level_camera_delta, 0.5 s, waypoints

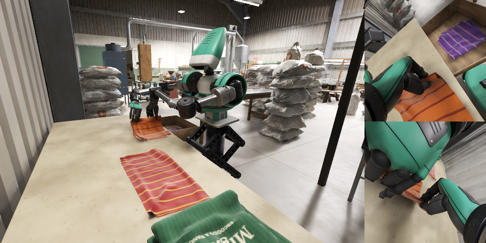R -312 357 1187, -12 95 -29, 48 -20 -86, 0, tips 15 35 124, 21 48 125, 5 49 126, -13 47 122, -28 49 109. L -191 361 1264, 13 99 -11, 48 -15 -86, 0, tips 15 -32 124, 21 -46 124, 5 -47 126, -12 -47 122, -28 -86 110. Base. Camera 1268, 0 29 96, 100 -1 0

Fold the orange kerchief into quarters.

R486528524500500500500t505540479i497479489m500487493l500500500 L486528524502500501500t505462481i498520489m500511494r500500500l500500500 B500500500
